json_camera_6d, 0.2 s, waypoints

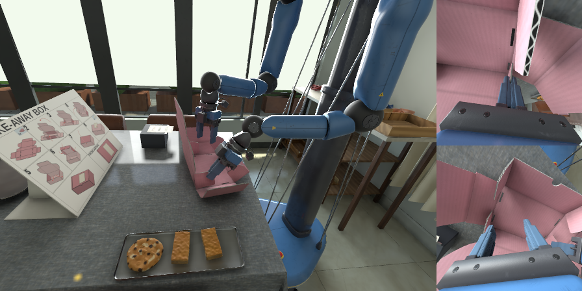R -50 -34 832, -10 88 46, 80 35 -49, 60. L -26 104 703, -63 74 23, 26 48 -84, 2. Base. Camera 489, 7 -87 -48
{"right": {"position": [-0.050, -0.034, 0.832], "rotation": [0.595, -0.321, 0.737, 0.798, 0.348, -0.493], "gripper": 0.060}, "left": {"position": [-0.026, 0.104, 0.703], "rotation": [0.731, 0.466, 0.498, 0.262, 0.482, -0.836], "gripper": 0.002}, "base": [0.000, 0.000, 0.000]}

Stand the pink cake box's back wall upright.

{"right": {"position": [-0.040, -0.058, 0.852], "rotation": [0.180, -0.450, 0.875, 0.981, 0.153, -0.123], "gripper": 0.056}, "left": {"position": [-0.025, 0.108, 0.705], "rotation": [0.744, 0.455, 0.489, 0.258, 0.480, -0.839], "gripper": 0.000}, "base": [0.000, 0.000, 0.000]}
